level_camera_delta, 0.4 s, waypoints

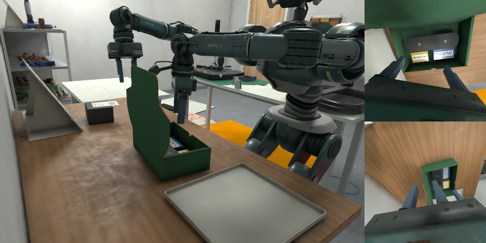R -184 159 865, 12 97 -23, 89 0 46, 37. L -4 240 729, -5 100 -3, -13 2 99, 99. Base. Camera 399, 1 34 94, 100 -3 0

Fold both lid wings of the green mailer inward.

R500500500 L531447403492554507500 B500500500
